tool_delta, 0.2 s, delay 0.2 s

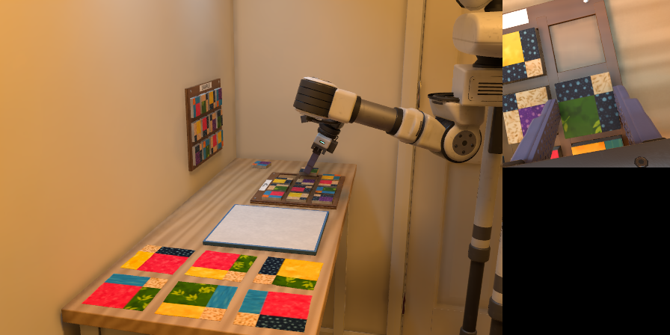R 180 438 1590, -41 90 11, 25 0 97, 55. Base. Camera 1283, 0 26 96, 100 1 0

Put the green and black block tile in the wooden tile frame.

R499499504500500500490 B500500500
